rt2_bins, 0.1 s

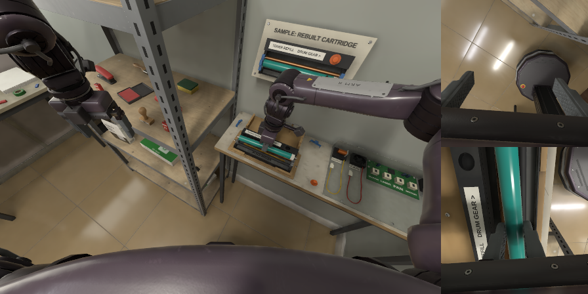R 533 -184 914, 3 -2 -100, -89 44 -3, 23. L 426 314 1113, 0 0 -100, 0 -100 0, 110. Base. Camera 130 1 1451, 59 0 -80, 1 -100 0

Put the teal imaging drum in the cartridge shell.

0 128 128 128 128 128 128 214 128 128 128 128 128 128 0 128 128 128
